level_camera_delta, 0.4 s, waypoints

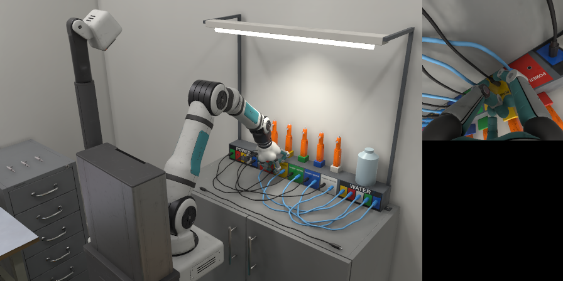R 236 827 1610, 27 91 31, 61 -41 68, 39, tips 0 28 100, 14 -5 147, 16 22 108, -16 22 108, -14 -5 146. Base. Camera 875, -1 39 92, 100 3 0

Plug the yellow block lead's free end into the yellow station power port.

R500504500504500497501t500500499i500500500m500500501r500500500l500500500 B500500500
